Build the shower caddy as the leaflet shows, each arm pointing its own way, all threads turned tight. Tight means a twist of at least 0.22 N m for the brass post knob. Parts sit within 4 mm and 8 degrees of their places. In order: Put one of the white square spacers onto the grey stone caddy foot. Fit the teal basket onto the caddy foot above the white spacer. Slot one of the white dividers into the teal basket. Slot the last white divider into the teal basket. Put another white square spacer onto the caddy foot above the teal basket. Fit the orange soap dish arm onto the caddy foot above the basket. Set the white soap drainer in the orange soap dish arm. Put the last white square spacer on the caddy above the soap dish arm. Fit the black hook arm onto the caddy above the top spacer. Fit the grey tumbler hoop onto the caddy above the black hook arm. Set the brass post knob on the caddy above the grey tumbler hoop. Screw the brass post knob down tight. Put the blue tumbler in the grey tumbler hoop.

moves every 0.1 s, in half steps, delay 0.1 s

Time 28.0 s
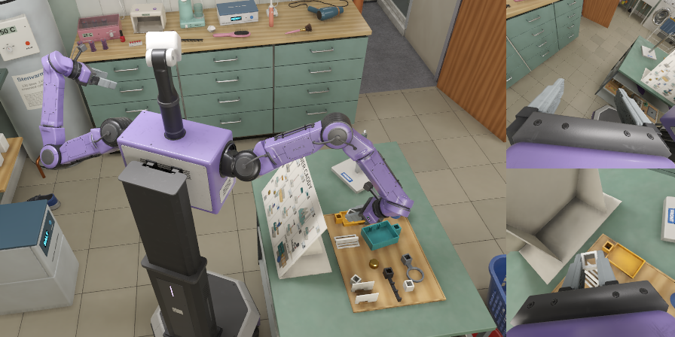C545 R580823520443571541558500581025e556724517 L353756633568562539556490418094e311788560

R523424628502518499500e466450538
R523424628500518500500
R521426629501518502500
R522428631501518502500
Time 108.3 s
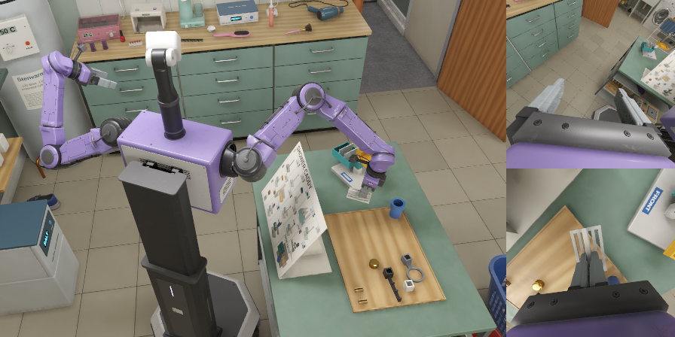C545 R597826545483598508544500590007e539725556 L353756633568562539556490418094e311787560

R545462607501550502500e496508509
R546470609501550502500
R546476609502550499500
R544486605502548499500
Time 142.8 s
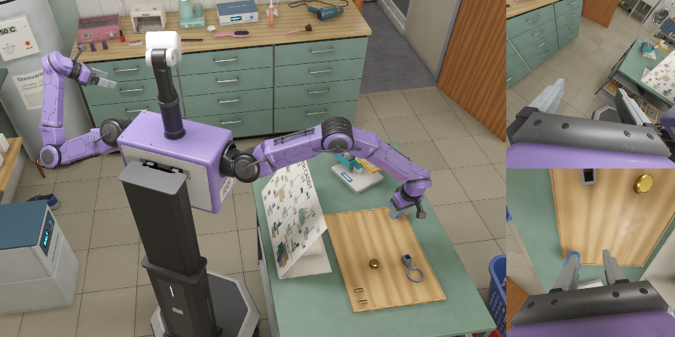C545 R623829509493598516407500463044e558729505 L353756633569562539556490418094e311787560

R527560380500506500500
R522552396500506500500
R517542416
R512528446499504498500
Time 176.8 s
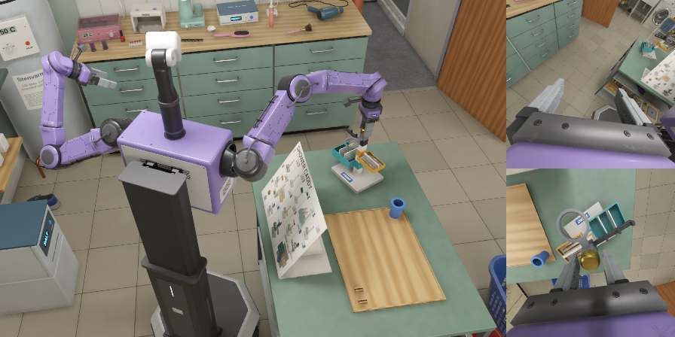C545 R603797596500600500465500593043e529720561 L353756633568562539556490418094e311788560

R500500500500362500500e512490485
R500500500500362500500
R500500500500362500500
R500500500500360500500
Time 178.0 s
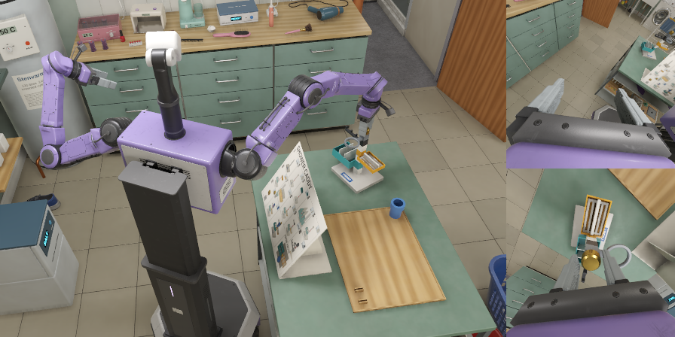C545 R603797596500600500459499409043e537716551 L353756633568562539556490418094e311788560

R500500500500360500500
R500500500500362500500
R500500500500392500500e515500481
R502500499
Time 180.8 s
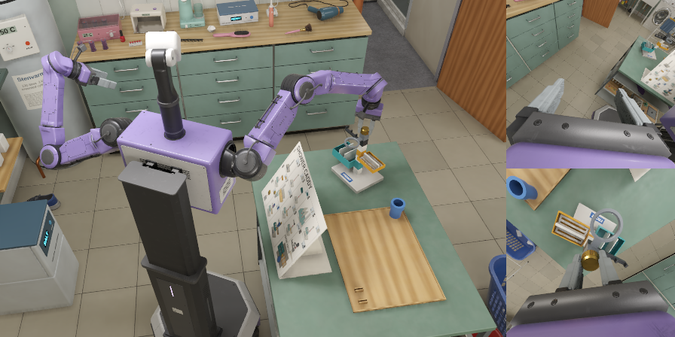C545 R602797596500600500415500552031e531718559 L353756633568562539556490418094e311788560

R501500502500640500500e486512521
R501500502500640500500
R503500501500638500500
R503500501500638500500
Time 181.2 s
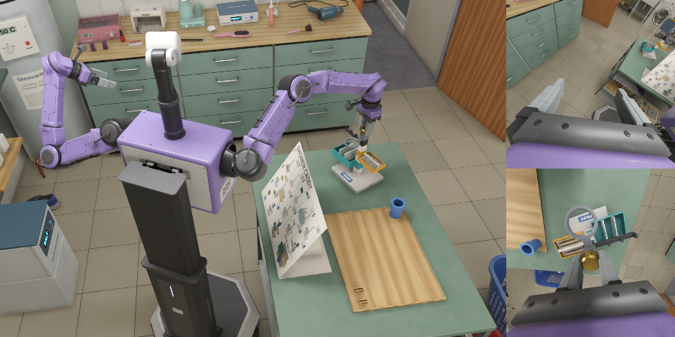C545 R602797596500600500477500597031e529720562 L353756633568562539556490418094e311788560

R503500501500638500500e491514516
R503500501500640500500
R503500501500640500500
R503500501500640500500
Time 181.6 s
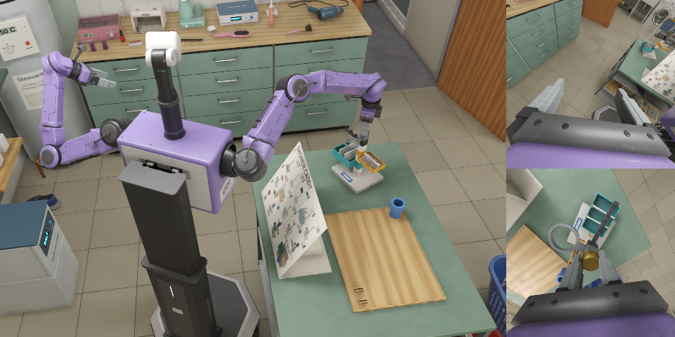C545 R602797596500600500553500585031e527722564 L353756633568562539556490418094e311788560

R503500501500640500500e493512513
R503500501500640500500
R502500499500640500500
R502500499500640500500
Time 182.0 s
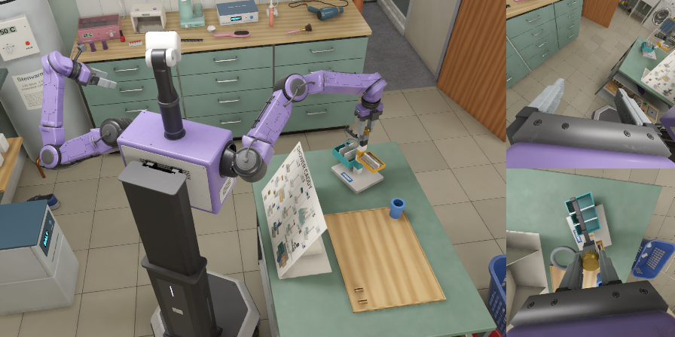C545 R603797596500600500598500522031e526724566 L353756633568562539556490418094e311788560

R502500499498626501500e496512509
R500500500498586501500
R500500500500544500500
R500500500500516500500
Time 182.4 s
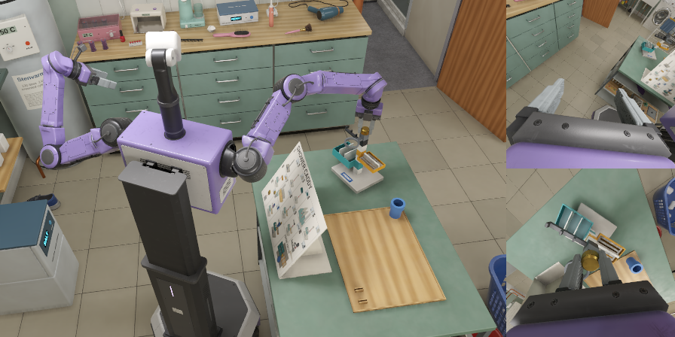C545 R603797596500600500594500467031e526725567 L353756633568562539556490418094e311788560

hold
hold
R500500500500500500512
hold
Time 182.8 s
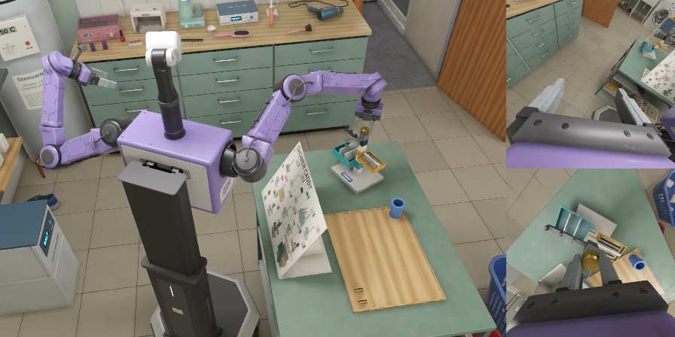C545 R603797596500600500594500465031e526725567 L353756633568562539556490418094e311788560

hold
hold
R502500499500498500500
R502500499500468500500
R502500499500426500500
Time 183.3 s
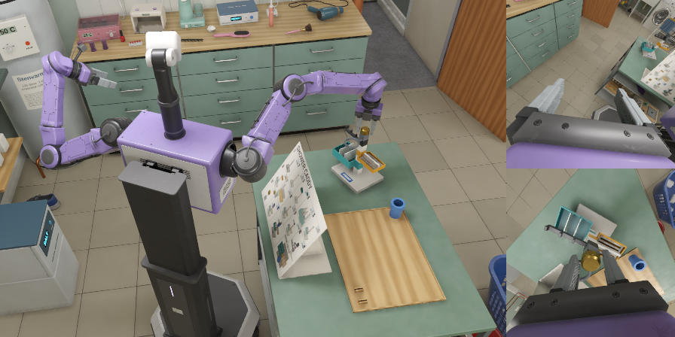C545 R603797596500600500595500468043e526725567 L353756633568562539556490418094e311788560

R500500500500388500500
R498500501500370500500e503492494
R498500501500362500500
R500500500500362500500
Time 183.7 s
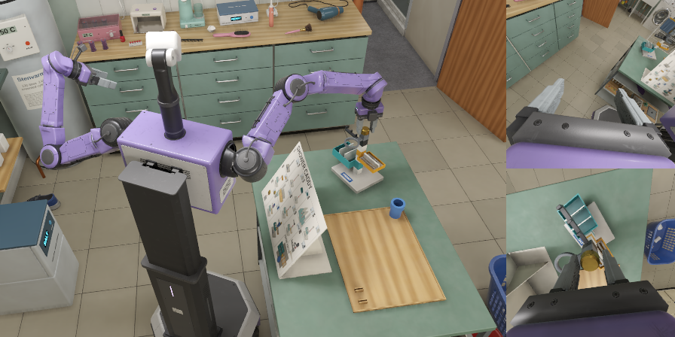C545 R603797596500600500594500533043e526724566 L353756633568562539556490418094e311788560

R500498500500360500500e506490490
R502498499500362500500
R499500498500360500500
R500500500500362500500e508492489
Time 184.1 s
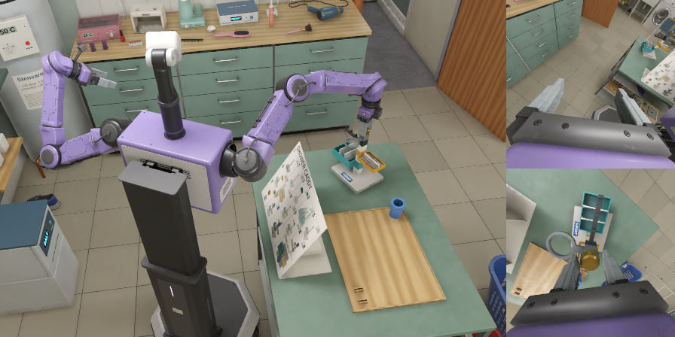C545 R603797596500600500543500590043e528722564 L353756633568562539556490418094e311788560

R500500500500360500500
R500500500500362500500
R500500500500362500500
R500500500500362500500e509490486
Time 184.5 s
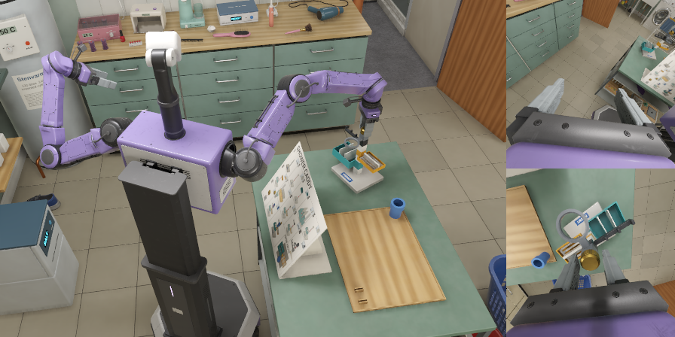C545 R603797596500600500467500594043e529720562 L353756633568562539556490418094e311788560

R500500500500360500500
R500500500500360500500
R500500500500360500500
R500500500500362500500
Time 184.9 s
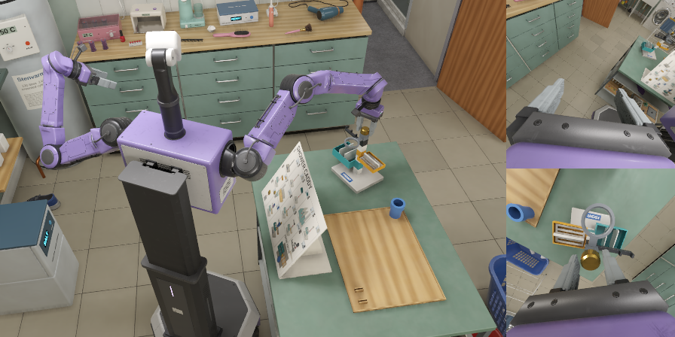C545 R603797596500600500410500543043e531718559 L353756633568562539556490418094e311787560

R500500500500362500500e511492483
R499500498500362500500
R500498500500362500500
R500500500500362500500
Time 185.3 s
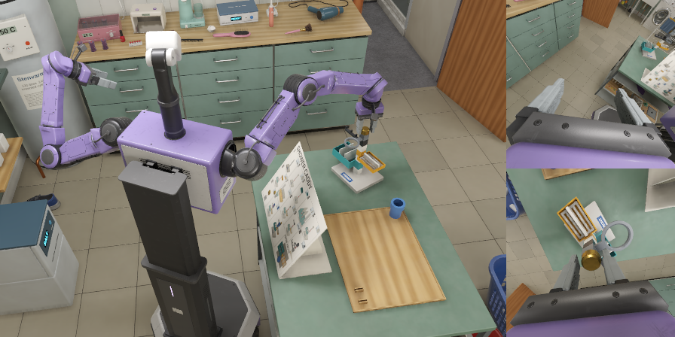C545 R603797596499600500406499467043e534717555 L353756633568562539556490418094e311787560

R500500500500362500500
R500500500502362499500
R500498500502392499500e510494481
R500500500500434500500
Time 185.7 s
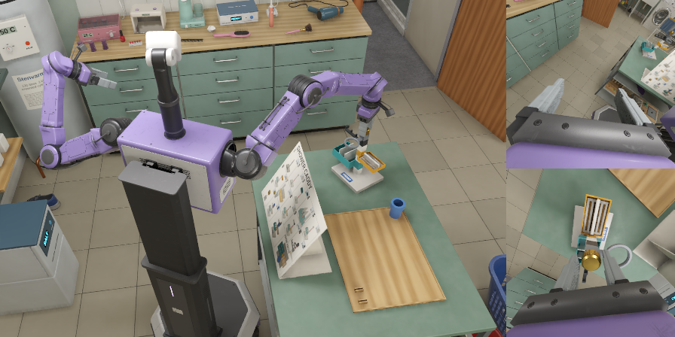C545 R603797596500600500454500411043e537716551 L353756633568562539556490418094e311787560

hold
hold
R500500500
hold
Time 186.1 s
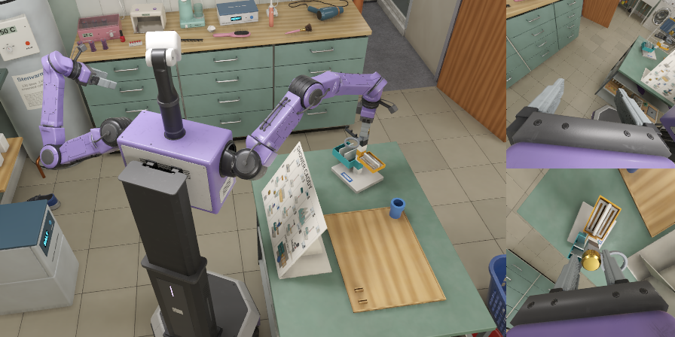C545 R603797596500600500465499406043e537716551 L353756633568562539556490418094e311787560

hold
R500500500502500499481
R500500500
hold
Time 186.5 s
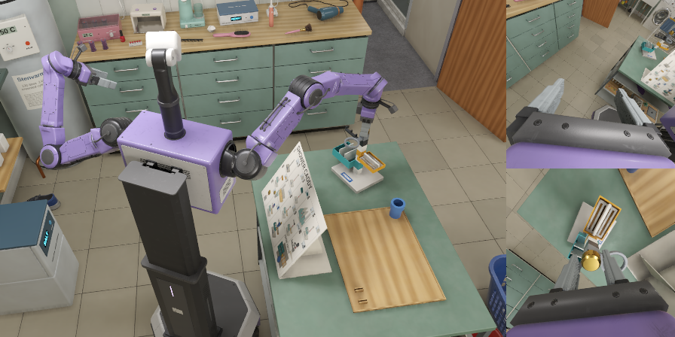C545 R603797596500600500465500406031e537716551 L353756633568562539556490418094e311787560

R501500502500500500500
R501500502500502500500
R500500500500532500500
R500500500500574500504
R500500500500612500500
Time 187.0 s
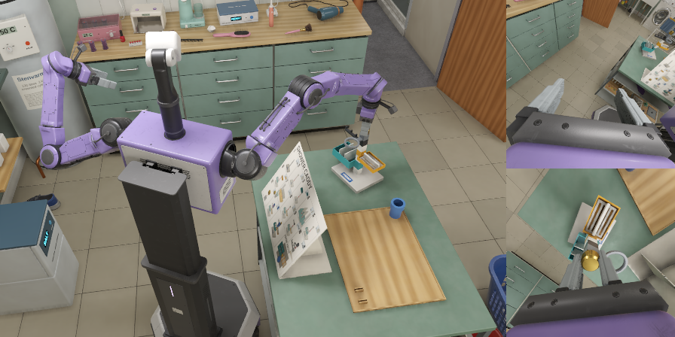C545 R603797596500600500452500412031e536716552 L353756633568562539556490418094e311787560

R501500502500632500500
R501500502500638500500
R501500502500638500500e481510528
R501500502500638500500
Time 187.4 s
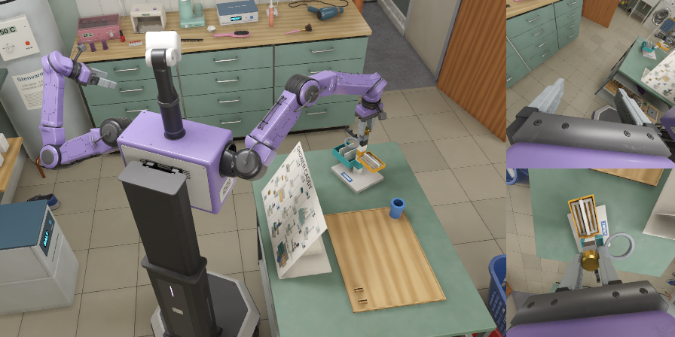C545 R603797596500600500405500469031e534717555 L353756633568562539556490418094e311787560

R501500502500638500500
R501500502500638500500
R501500502500638500500
R501500502500640500500e485514524
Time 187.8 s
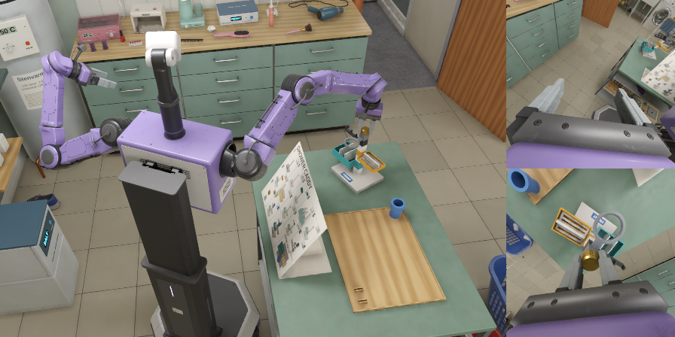C545 R603797596500600500410500545031e531718559 L353756633568562539556490418094e311787560

R501500502500640500500
R501500502500640500500
R501500502500638500500
R501500502500638500500e491512516
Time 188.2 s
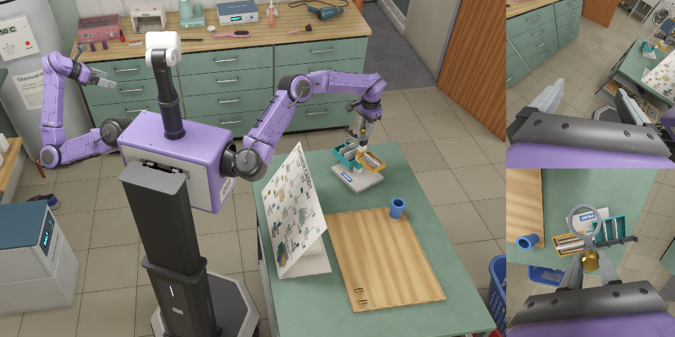C545 R602797596500600500468500595031e529720562 L353756633568562539556490418094e311788560

R503500501500638500500
R503500501500624500500
R503500501500606500500
R503500501500588500500e494510510
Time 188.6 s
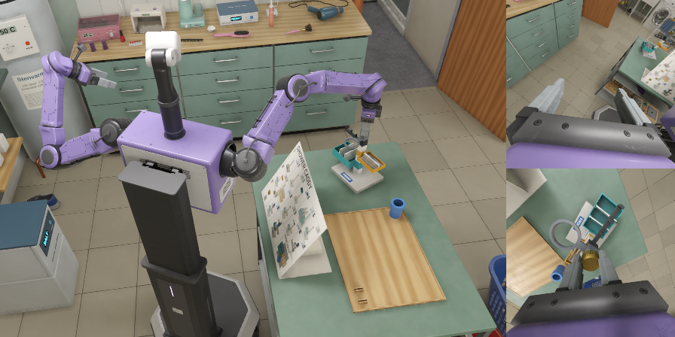C545 R602797596500600500538500592031e528722564 L353756633568562539556490418094e311788560

R503500501500578500500
R503500501500560500500
hold
hold
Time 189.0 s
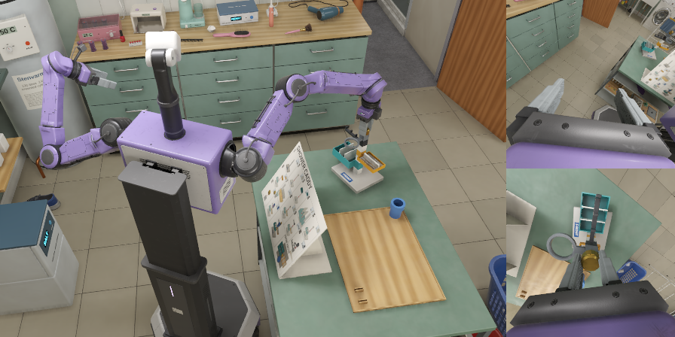C545 R603797596500600500568500573032e527723565 L353756633568562539556490418094e311788560

hold
R501500502500504500500
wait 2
R501500502500502500540
hold
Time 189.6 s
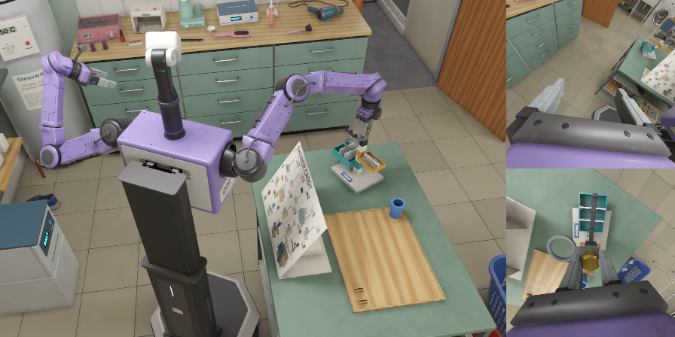C545 R603797596500600500569500572031e527723565 L353756633568562539556490418094e311788560

hold
hold
hold
hold
R499492498
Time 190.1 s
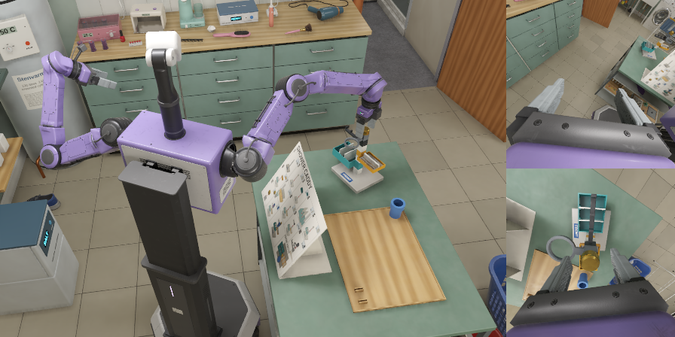C545 R603797596500600500570500572071e527723565 L353756633568562539556490418094e311788560

R500468500
R503446494500504500500
R512434476504514503500
R520440453507528505500
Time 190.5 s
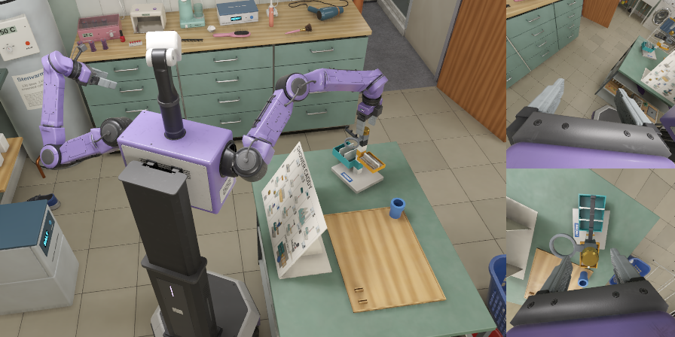C545 R603791595500600500571500570071e527720563 L353756633568562539556490418094e311788560

R528466438508538507500
R534496428511544508500e525488471
R538526426511544508500
R538544426511546508500
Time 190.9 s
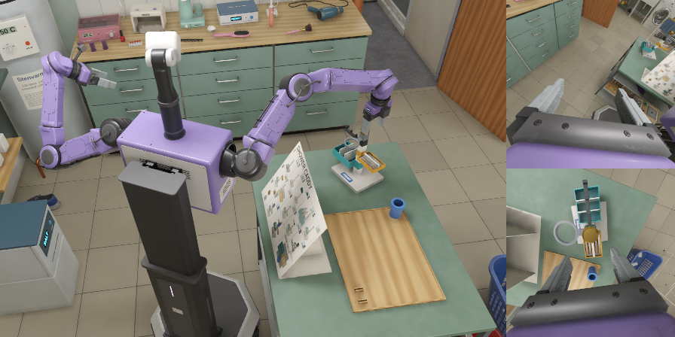C545 R608788584497600506585500552072e531717558 L353756633569562539556490418094e311788560

R538554426512546505500
R537560424512546505500
R539566423514546504500
R539570425514546504500
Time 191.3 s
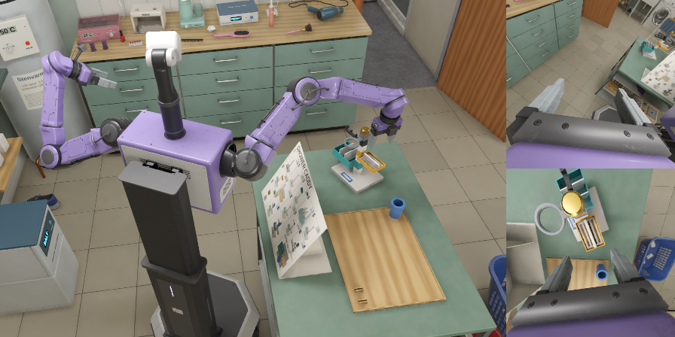C545 R614797572496599514596500528072e537719553 L353756633569562539556490418094e311788560

R539574425513546502500e539524475
R539576425512546501500e539528475
R539576425513546500500e540530472
R539576425513546500500
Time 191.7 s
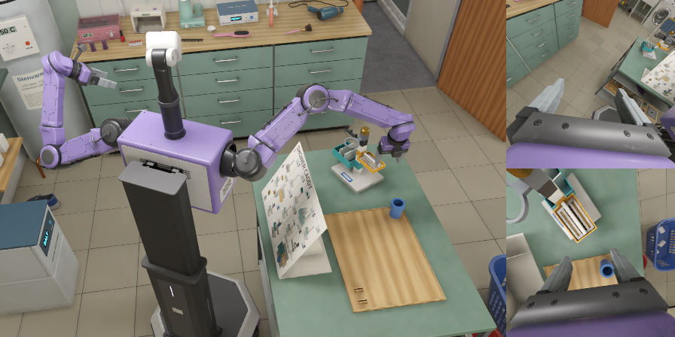C545 R621809560499597522600500503072e544723549 L353756633568562539556490418094e311788560

R541576424514546497500
R541576424512546498500
R539572428512544496500
R536566436512538496500
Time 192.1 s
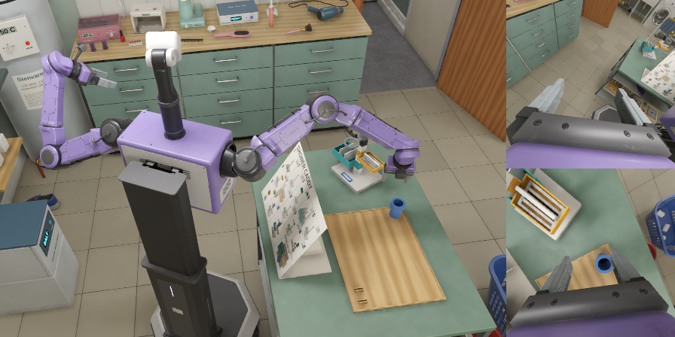C545 R627822548506596529597500477072e551729542 L353756633569562539556490418094e311788560

R527550449509530495500
R519536463505522497500
R509520479
R504508491502506499500
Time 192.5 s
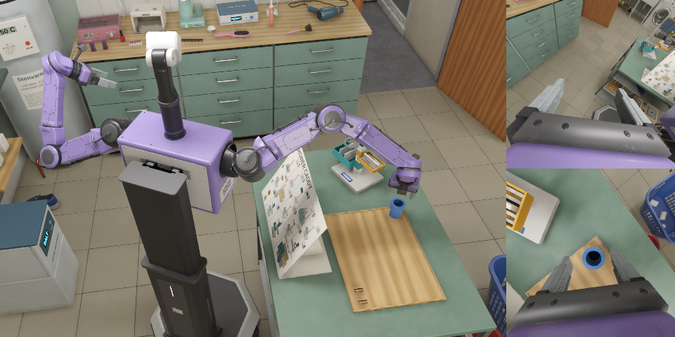C545 R631829540512594531593500463071e555732537 L353756633568562539556490418094e311788560

hold
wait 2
R500500500
hold
hold
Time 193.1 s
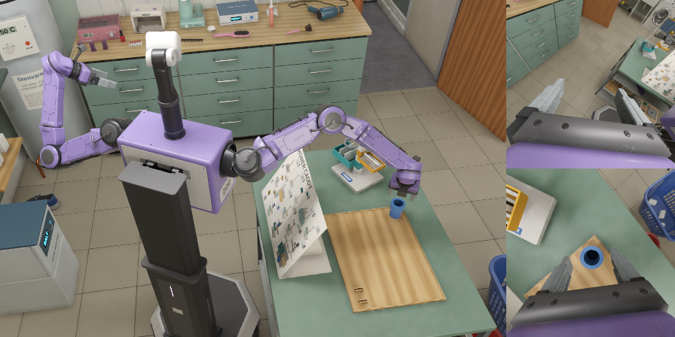C545 R631829540513594532592500462071e555733537 L353756633568562539556490418094e311788560

R499520498e502516508
R498542496e507528505
R498562496e512538501
R498568496
R499558498
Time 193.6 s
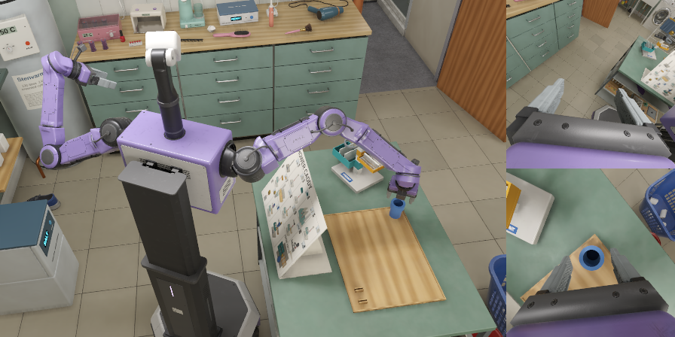C545 R631836540513594532592500462071e557738537 L353756633569562539556490418094e311787560

R498544496
R499524498
hold
hold
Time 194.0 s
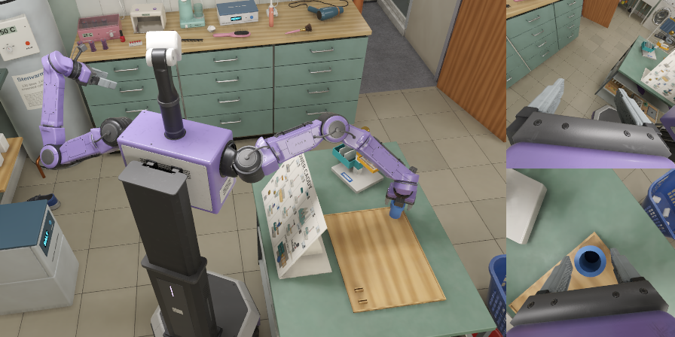C545 R631843539513594532592500462071e558741536 L353756633568562539556490418094e311787560

hold
R500500500500500500460
R500500500500500500460
R498500501500500500460
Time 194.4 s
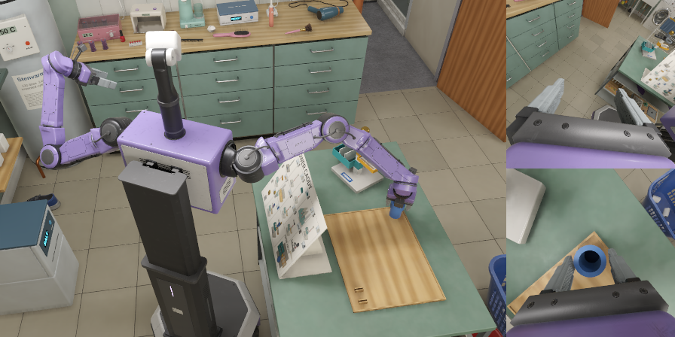C545 R631843539513594532592500462052e558741536 L353756633568562539556490418094e311787560

R498500501500500500490
R498500501500500500490
R500500500500500500490
R501494502
R498472505
R492444511
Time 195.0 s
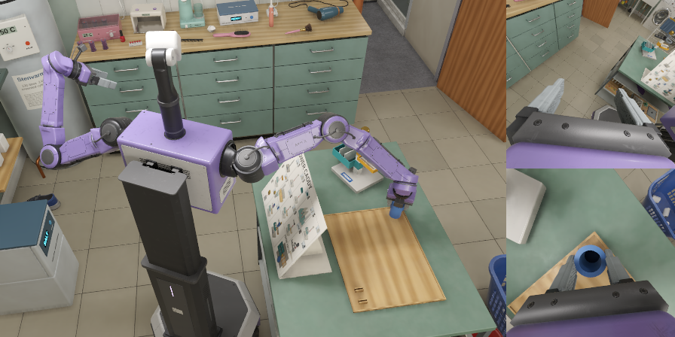C545 R631842540513594532592500462052e558741537 L353756633568562539556490418094e311787560

R477414526500502500500
R463394542e448416543
R451386557498504501500
R444384566498504501500
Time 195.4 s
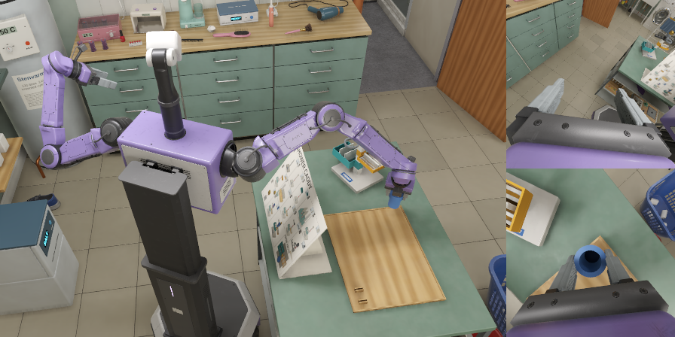C545 R626827545514594531592500461052e551728542 L353756633568562539556490418094e311787560

R441386572498504501500
R439388573500504500500
R439390573500504500500e408430540
R437390574501504502500e404440537
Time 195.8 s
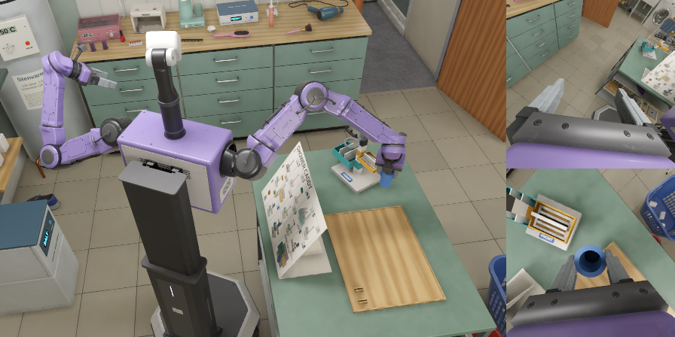C545 R617809557515594531591499458052e537714549 L353756633568562539556490418094e311787560

R433394578501504502500
R431400584501506502500
R426412591
R422426596500506500500
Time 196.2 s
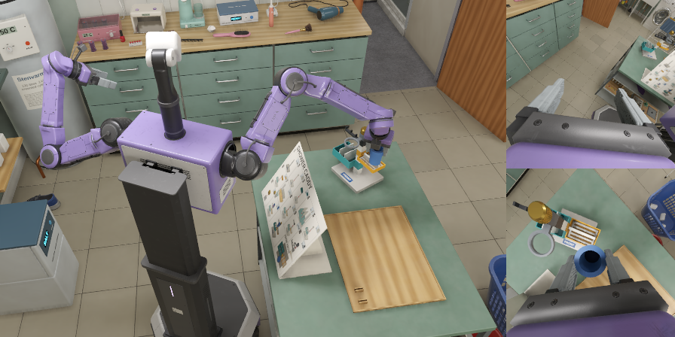C545 R606792570516594531590500456052e521706555 L353756633568562539556490418094e311788560

R418454598500506500500e405486534
R419480595e416500538
R433504578499504503500
R452516559
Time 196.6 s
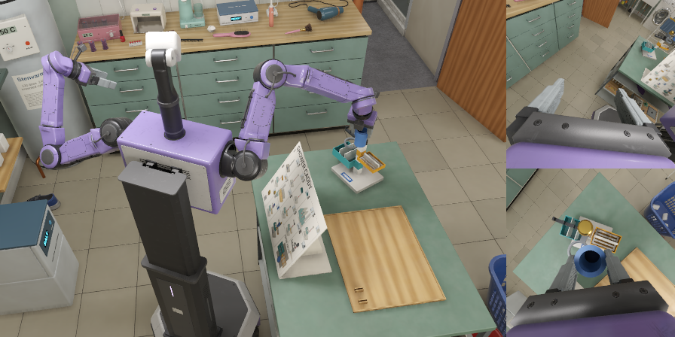C545 R593786585517594530588499453052e506705560 L352756633568562539556490418094e311788560

R474516532
hold
hold
R500500500
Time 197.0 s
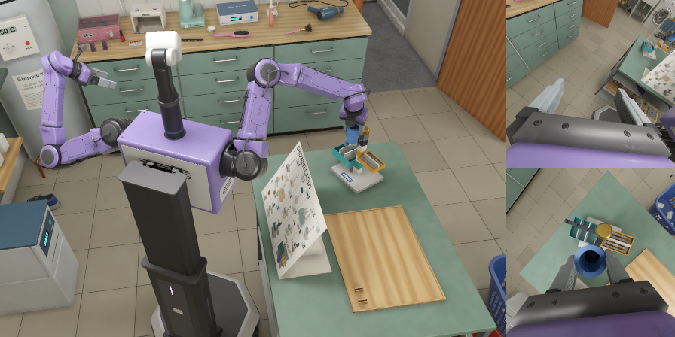C545 R590789589516594530588500452052e504706562 L353756633568562539556490418094e311788560

hold
hold
hold
hold
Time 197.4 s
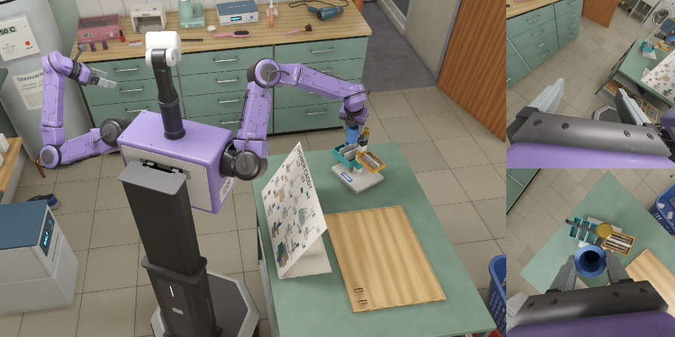C545 R590789590516594530588500453052e504706562 L353756633568562539556490418094e311788560

R501504497
R500508496502502499500
R500512496
R501512497
R502510499
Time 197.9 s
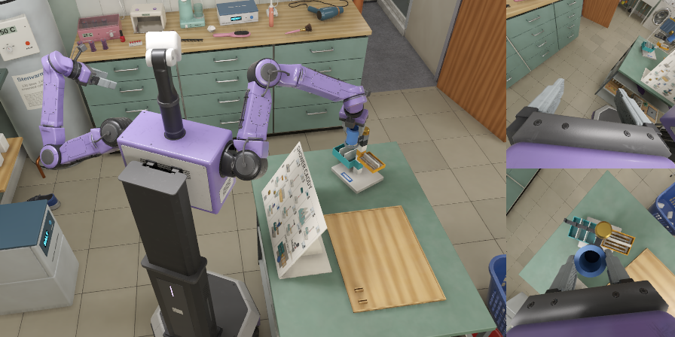C545 R590790589516594530588500452052e504706562 L353756633568562539556490418094e311788560

R500510500
hold
R500504500
hold
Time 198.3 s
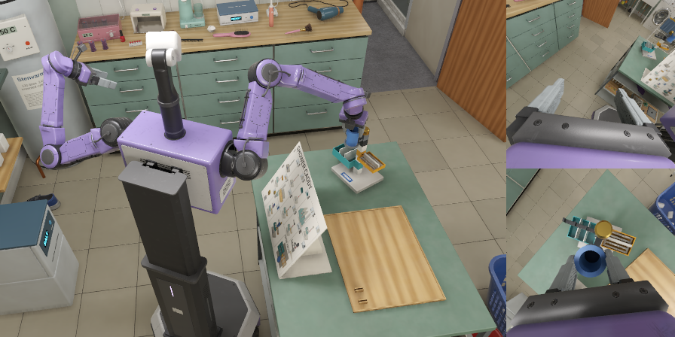C545 R590791589517594530588500452052e504706562 L353756633568562539556490418094e311788560

hold
R500516500
R501532497
R501546497
R503550496e514518513
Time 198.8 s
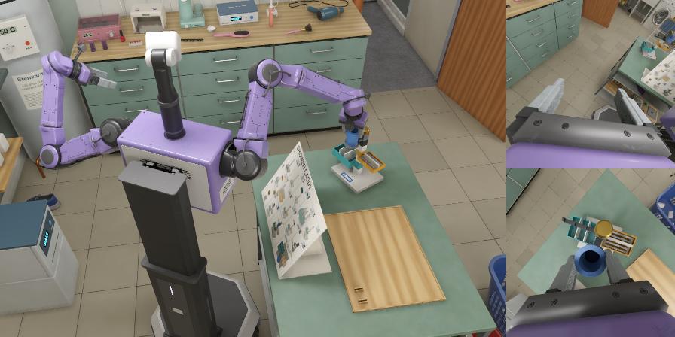C545 R590794589517594530588500452052e506707563 L353756633568562539556490418094e311788560

R501546497
R501538497
R499524498
hold
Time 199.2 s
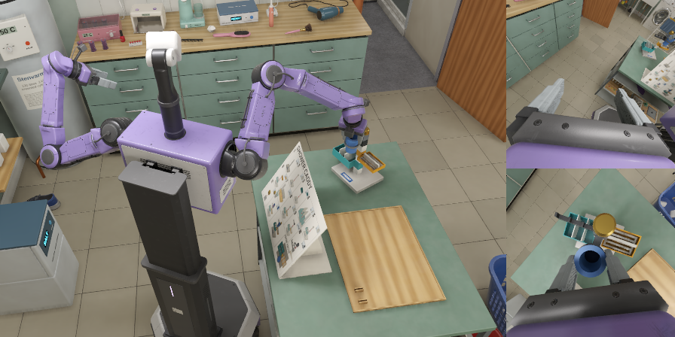C545 R590802589516594530588500452052e508710564 L353756633568562539556490418094e311788560

R500504500
hold
hold
R502504499500500500512
